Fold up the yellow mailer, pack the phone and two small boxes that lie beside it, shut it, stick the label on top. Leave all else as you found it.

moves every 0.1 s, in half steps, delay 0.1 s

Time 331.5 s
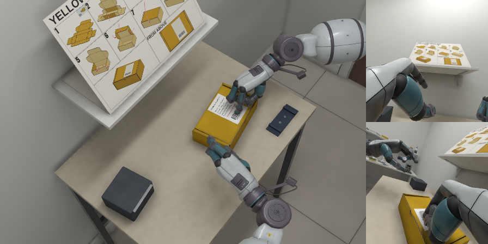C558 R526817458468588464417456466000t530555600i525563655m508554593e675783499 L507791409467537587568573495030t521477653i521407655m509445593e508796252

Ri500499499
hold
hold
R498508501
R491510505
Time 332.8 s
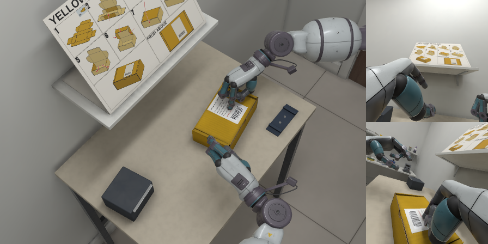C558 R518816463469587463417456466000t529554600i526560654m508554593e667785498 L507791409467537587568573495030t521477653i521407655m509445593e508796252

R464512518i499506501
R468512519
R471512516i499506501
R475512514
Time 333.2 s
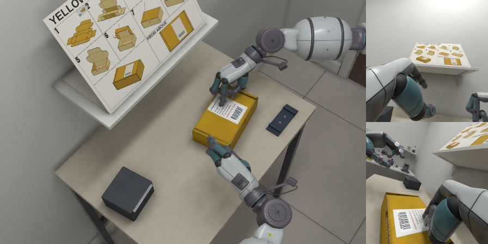C558 R511816467469587463417456466000t529554600i526561654m508554593e660786497 L507791409467537587568573495030t521477653i521407655m509445593e508796252

R480510511
Ri498506501
hold
hold
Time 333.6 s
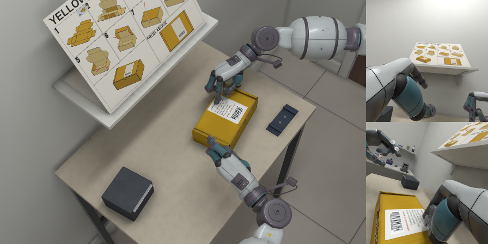C558 R508816469469587463417456466000t529554600i525562654m508554593e657787496 L507791409467537587568573495030t521477653i521407655m509445593e508796252

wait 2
R498494501 Lt500502500i500499500
R503478503 Lt500505500i500495500
R525466519 Lt500508500i500492500
R552462536i499500500e548480512 Lt501510500i500489500
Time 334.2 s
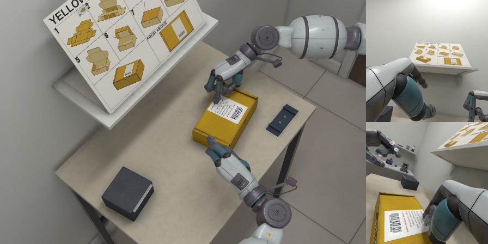C558 R508814469469588463417456466000t530554600i525563655m508554593e657786496 L507791409467538587568573494033t521478653i522406655m509445593e508796252

R571462550i500498500e561482513 Lt501511500i500489500
R575462555i500498499e567482512 Lt500512500i500489500
R576466559i500498499e566486510 Lt500512500i500489500
R576464557i500499500e566484508 Lt500511500i500489500
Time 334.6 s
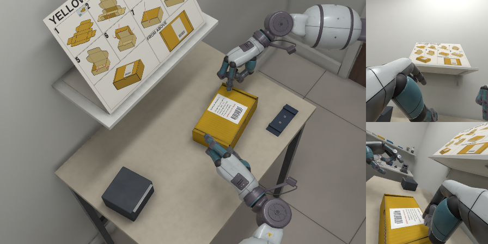C558 R520807478468588464417456466000t530555600i526561654m508554593e669782499 L507791409467537587568573494052t522491654i521392655m509445593e508796252

R578464557i500497499e563486507
R578464557i500498500e558486504
R576462559i500499500e558484502
R571466555i500501500e551486500
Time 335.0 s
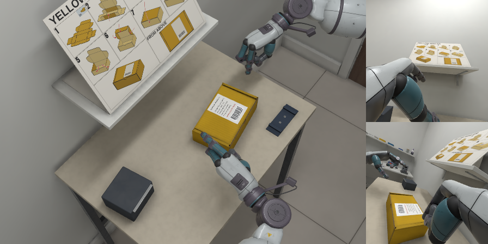C558 R536800489468588464417456466000t530555600i526559653m508554593e682780500 L507791409467537587568573494068t522502653i521381655m509445593e508796252

R547478535e532492500
Ri500499500e511494501
Ri500501500
R496502501
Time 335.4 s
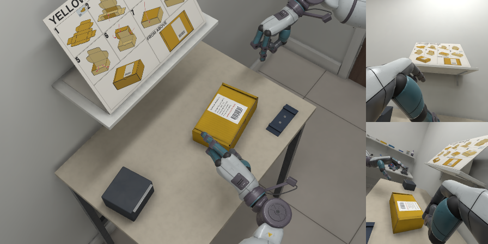C558 R546795496468588464417456466000t530555600i526559653m508554593e690778500 L507791409467537587568573494069t522502653i521381655m509445593e508796252

hold
Ri500498500
R502500499
Ri500497499 L502498499
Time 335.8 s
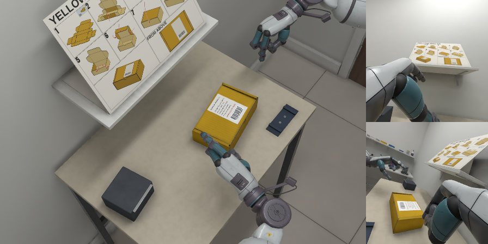C558 R545795496469588464417456466000t530555600i526560653m508554593e689777500 L507791409467537587568573494069t522502653i521381655m509445593e508796252

R500502500i500499500 L504498499
R501502502i500501500
Ri500499500
Ri500499500
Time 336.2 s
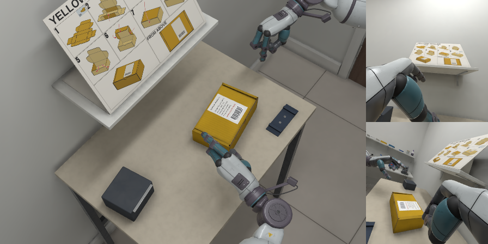C558 R546795496469588464417456466000t530555600i526558653m508554593e689777500 L508790409467537587568573494069t522502653i521381655m509445593e508796252

Ri500501501
Rt500500501i500503501
Rt500502510i499515504m500501508
Rt497487539i497537506m498510533
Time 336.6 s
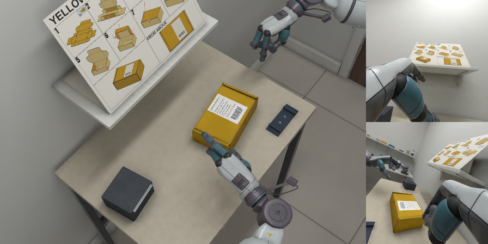C558 R546795497469588464417456466000t530554600i526560654m508554593e689777500 L508790409467537587568573494069t522502653i521381655m509445593e508796252

Rt494456552i502557501m497542555
Rt493433539i504554496m497570550
Rt495444516i506536495m499565528
Rt498470500i504520495m501538506
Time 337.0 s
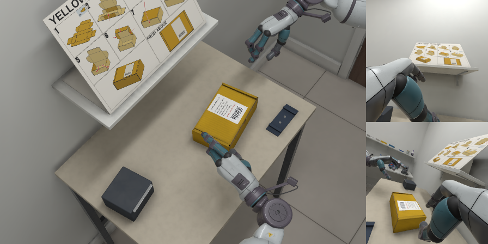C558 R546795497469588464417456466062t524518652i526610658m505590648e689777500 L508790409467537587568573494069t522502653i521381655m509445593e508796252

Rt499489498m501514500
hold
Ri500504499
hold
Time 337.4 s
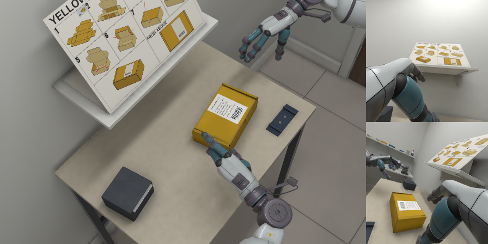C558 R546795497469588464417456466119t521487652i530626655m506629655e689777500 L508790409467537587568573494069t522502653i521381655m509445593e508796252

hold
hold
hold
hold
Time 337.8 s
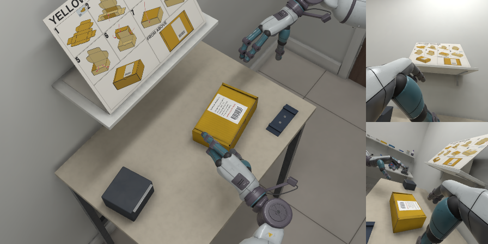C558 R546795497469588464417456466119t521486652i530630654m506630655e689777500 L508790409467537587568573494069t522502653i521381655m509445593e508796252

hold
hold
hold
hold
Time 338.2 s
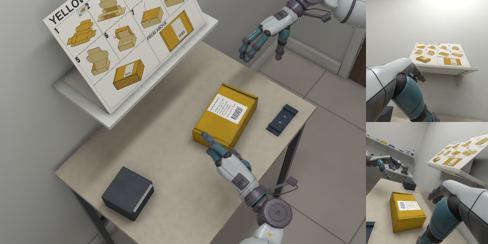C558 R546795497469588464417456466119t521486652i530630654m506630655e689777500 L508790409467537587568573494069t522502653i521381655m509445593e508796252

hold
